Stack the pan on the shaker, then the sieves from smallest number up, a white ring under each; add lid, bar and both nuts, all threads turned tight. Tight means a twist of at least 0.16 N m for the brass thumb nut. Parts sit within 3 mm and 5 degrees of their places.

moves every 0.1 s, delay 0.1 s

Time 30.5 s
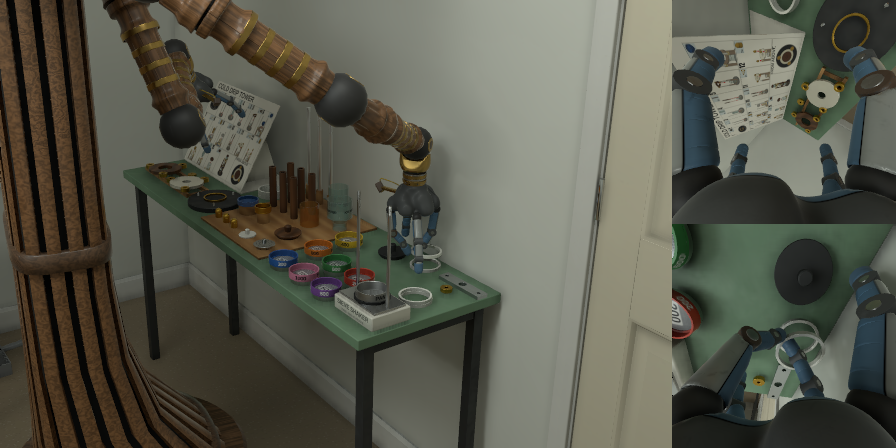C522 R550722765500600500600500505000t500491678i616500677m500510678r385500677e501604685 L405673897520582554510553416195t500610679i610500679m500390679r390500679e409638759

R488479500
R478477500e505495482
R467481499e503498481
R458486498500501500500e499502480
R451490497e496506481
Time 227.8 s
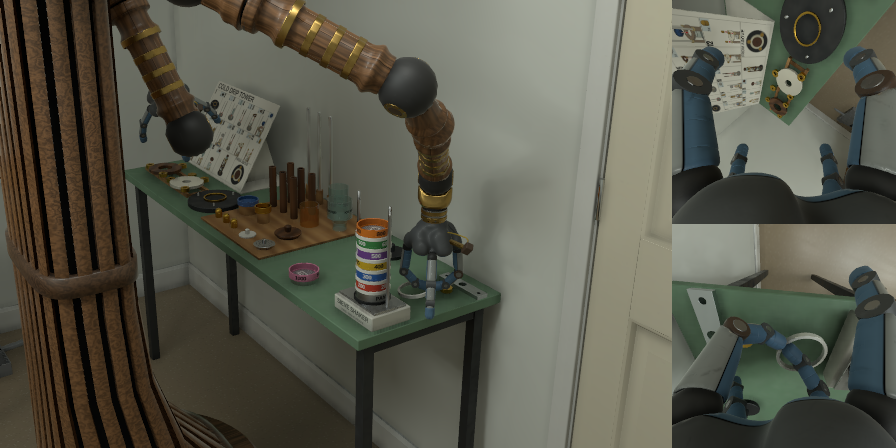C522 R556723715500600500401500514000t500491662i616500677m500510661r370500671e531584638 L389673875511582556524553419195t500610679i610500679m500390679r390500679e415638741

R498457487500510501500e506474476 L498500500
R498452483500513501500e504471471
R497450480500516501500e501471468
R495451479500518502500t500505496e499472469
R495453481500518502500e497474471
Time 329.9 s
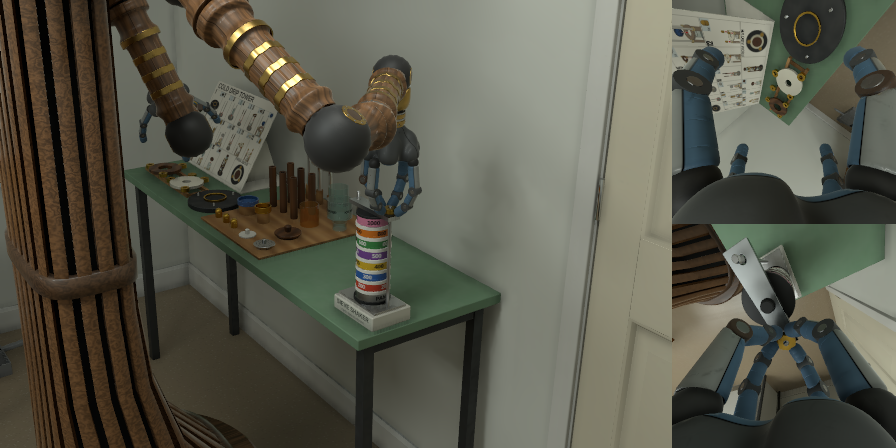C522 R528663691500600501580501440024t500484676i518497678m498527679r480496677e498597590 L388673875511582556524553419195t500610679i610500679m500390679r390500679e415638741

R499499500t501505498m498477488r514506493
Rt501505498i482513489r514507493
R499499500500500500500t501504497
Rt501504497r515507492
Rt501504497m499476487r515508492
Rt501504498i482512489
Rt501504498r514509492
Rt500502499i491504495m499487494r507504496
Rt500500499i500501500m500499500r500499500
Rt500499500i501500500m500501500r499500500
Rt500499500i502501500m500501500r499501500
Rt500498500i502501500m500502500r498501500
Rt500497500i503501500m500503500r497501500
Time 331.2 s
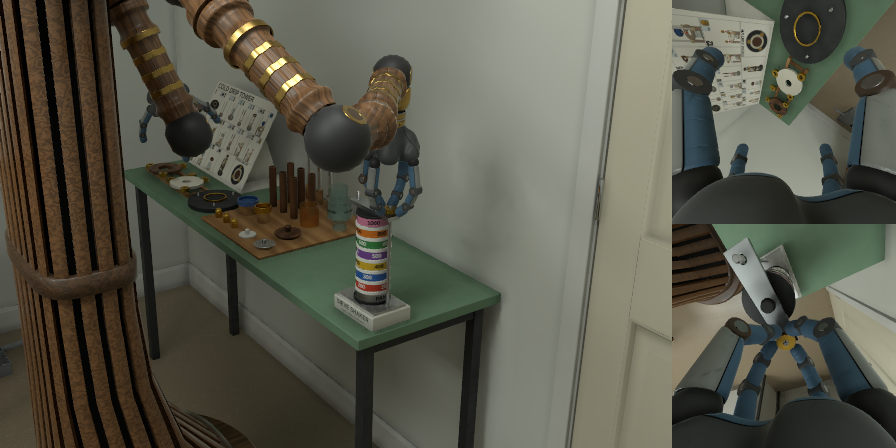C522 R528663691500600501580501440029t500481676i521496678m499530680r477496678e498596591 L388673875511582556524553419195t500610679i610500679m500390679r390500679e415638741

Rt500491501i511503500m500507499r492502500
Rt500490501i510503500m501504499r492503500
Rt500492502m501501500r495503501
Rm501497500r498502501
Rt500498501i501501500
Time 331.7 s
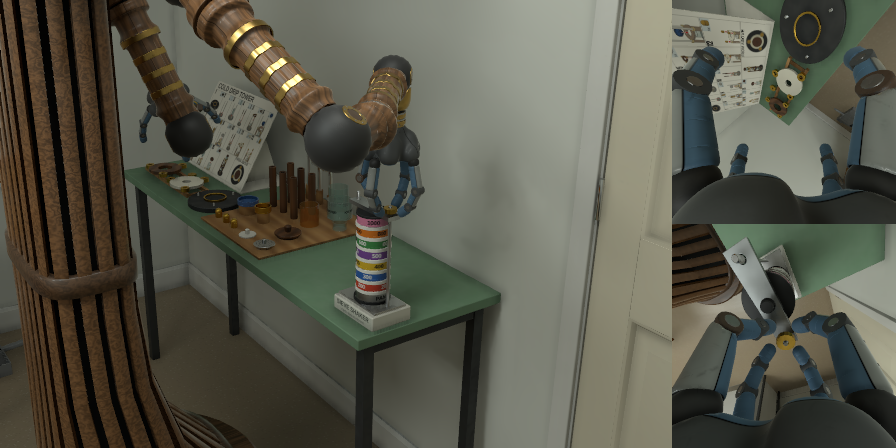C522 R528663691500600501580501440044t500470678i531499678m499533679r469499679e498597591 L388673875511582556524553419195t500610679i610500679m500390679r390500679e415638741

hold
hold
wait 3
R499495499500501500500
R499490498499502500500
R499485499
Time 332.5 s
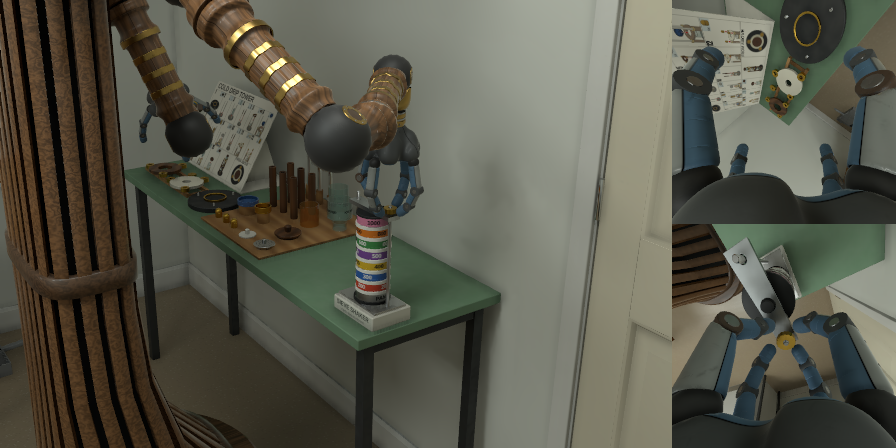C522 R528662690499600501579501439043t500469679i531500678m500531679r469499679e498596590 L388673875511582556524553419195t500610679i610500679m500390679r390500679e415638741

R499481500
R498479501
R496479504
R493484509e511493506
R490490514500499500500e517486508
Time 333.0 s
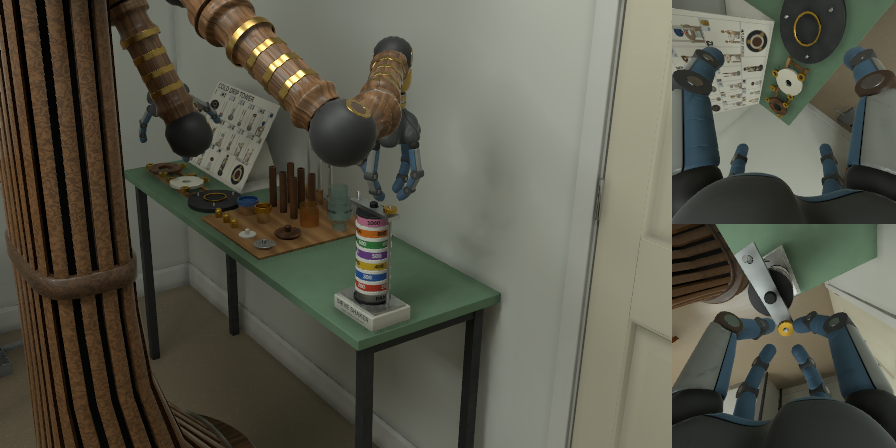C522 R528652691500600500579500439043t500469679i531500678m500531679r469500679e502593592 L388673875511582556524553419195t500610679i610500679m500390679r390500679e415638741

R487496519e522483511
R485501522500499500500e519493516
R485502520
R487502516500499500500
R492501509
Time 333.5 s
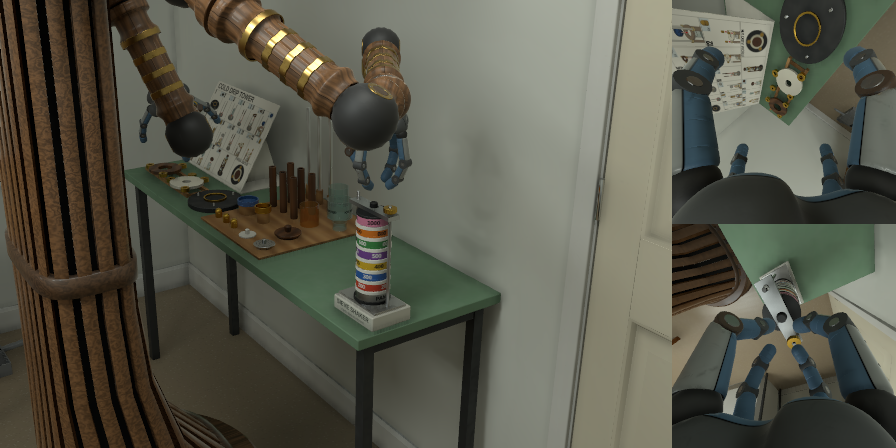C522 R521651701500600500580500440043t500469679i531500678m500531679r469500679e510590599 L389673876510582556524553419195t500610679i610500679m500390679r390500679e415638741

hold
hold
hold
hold
hold
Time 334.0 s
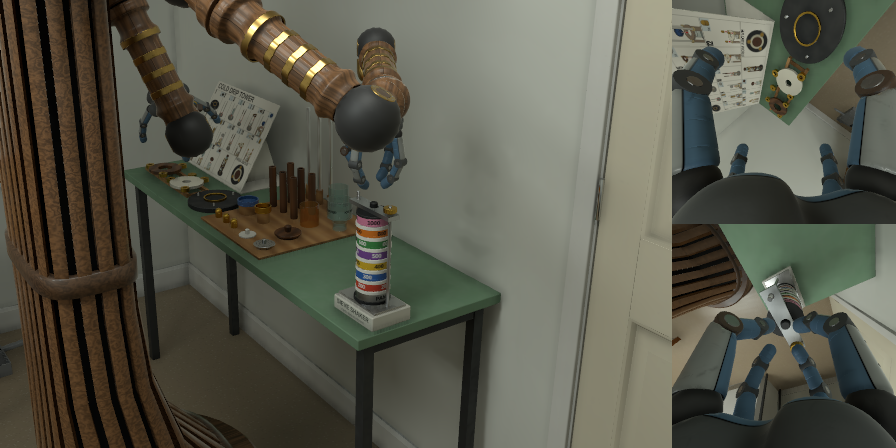C522 R520652703500600500580500440043t500469679i531500678m500531679r469500679e510591600 L388673875511582556524553419195t500610679i610500679m500390679r390500679e415638741

B500502500
B500506500
B500513500
B500521500
B500529500
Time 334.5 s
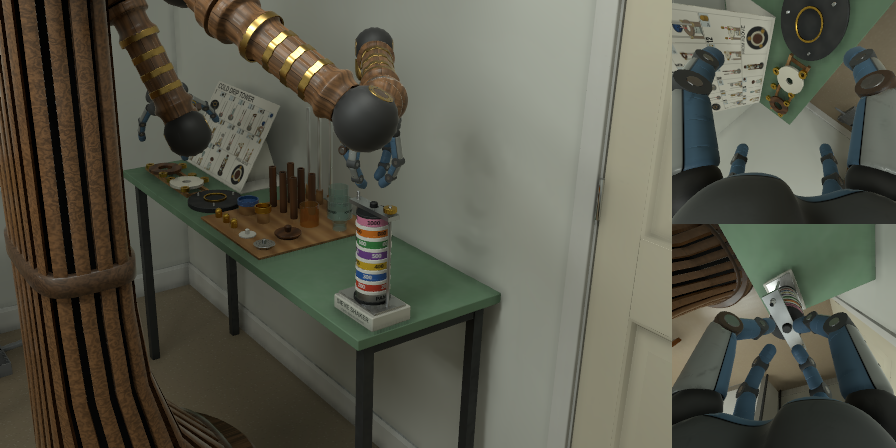C522 R518652707499600500580501440043t500469679i531500678m500531679r469500679e508591604 L386672879510582557524553419195t500610679i610500679m500390679r390500679e412638746

B500535500
B499541500
B499546500
B500551500
B500556501
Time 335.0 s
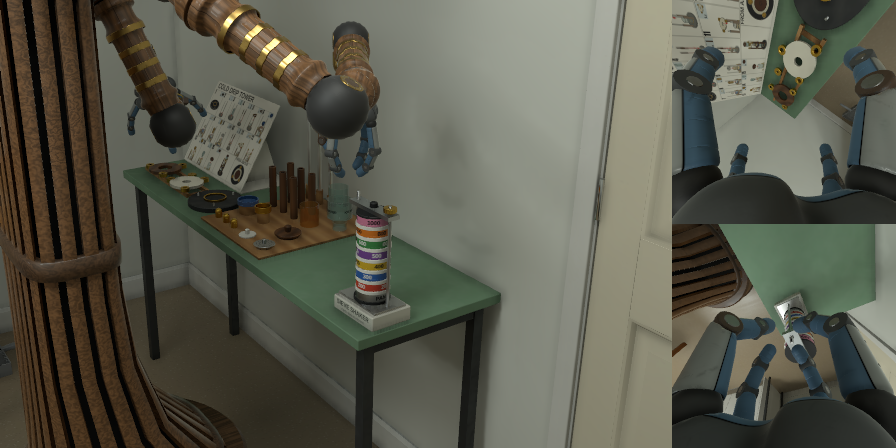C522 R505652727500600500580500440043t500469679i531500678m500531679r469500679e495591624 L373673900511582556524553419195t500610679i610500679m500390679r390500679e400638765

B500560501
B500564500
R498499501 B500567500
B499569501
B499570501
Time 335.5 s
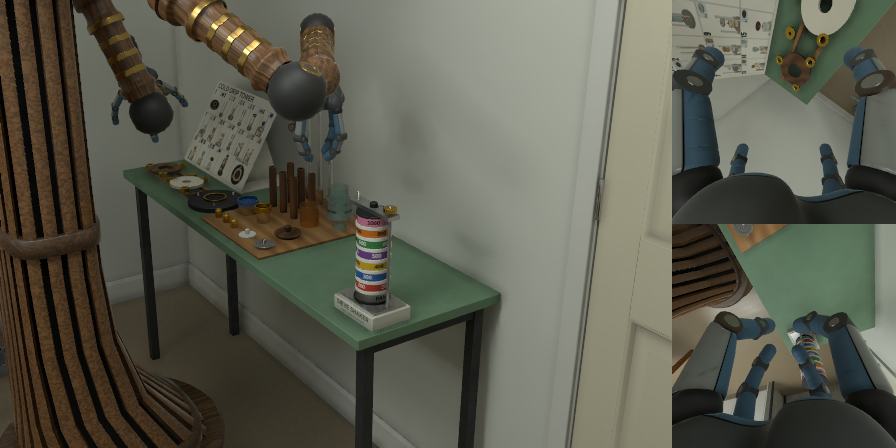C522 R486652758500600500580500440043t500469679i531500678m500531679r469500679e476591655 L353673930510582556524553419195t500610679i610500679m500390679r390500679e380638796

B499571500
B500571500
B500570501
B500568501
B499566500
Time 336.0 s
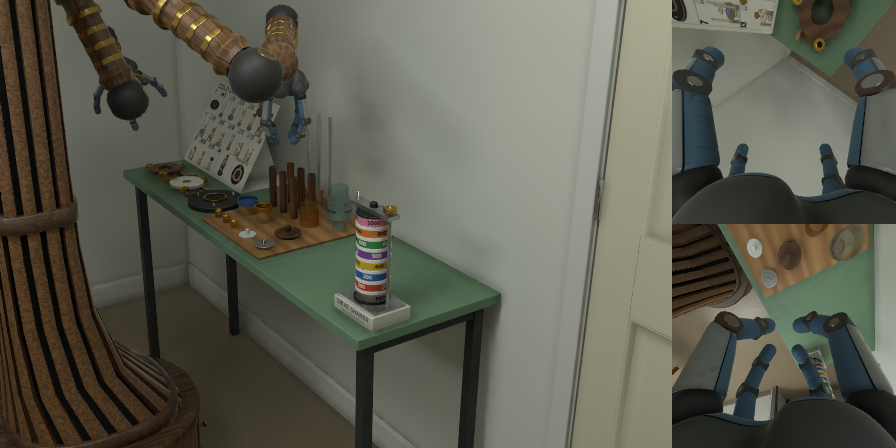C522 R465652791500600500580500441043t500469679i531500678m500531679r469500679e455591688 L332673963510582556524553419195t500610679i610500679m500390679r390500679e360638828

B499563500
B500560500
B500555500
B500550500
B499545501
